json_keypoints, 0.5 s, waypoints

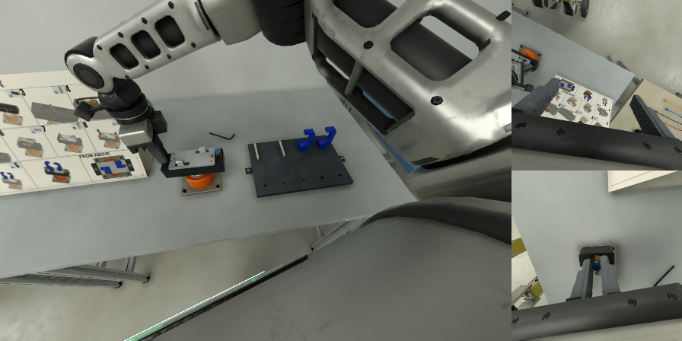R 459 80 130, 0 0 -100, 99 -10 0, 13. L 324 393 495, 0 0 -100, 0 100 0, 110. Base. Head -23 54. Camera 107 -28 458, 54 -23 -81, -39 -92 0
{"right": {"points": [458.9, 79.9, 249.6, 442.1, 82.1, 129.7, 475.2, 78.7, 129.6]}, "left": {"points": [324.4, 392.7, 614.6, 324.5, 457.6, 494.6, 324.4, 327.6, 494.6]}, "base": [0.0, 0.0, 0.000], "head": [-0.401, 0.950]}

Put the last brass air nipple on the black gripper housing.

{"right": {"points": [459.0, 79.9, 248.6, 434.6, 82.9, 128.7, 482.7, 77.9, 128.6]}, "left": {"points": [324.5, 392.6, 614.6, 324.6, 457.5, 494.6, 324.5, 327.5, 494.6]}, "head": [-0.398, 0.948]}
